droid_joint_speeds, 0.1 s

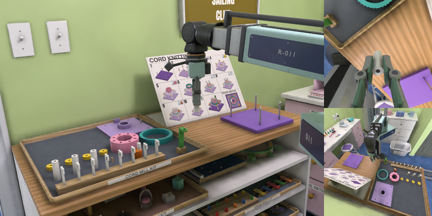R joints 51 97 35 42 1 -97 -51, 385 -415 142, 1 1 -100, 0 -100 -1, 16. Torso joints 614. Base. Camera 471 619 421, 3 -96 -28, -100 -2 -5

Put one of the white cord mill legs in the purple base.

[0.52, 0.02, 0.015, 0.014, 0.00, -0.02, -0.52, 1.00, 0.000, 0.000, 0.000, 0.00]
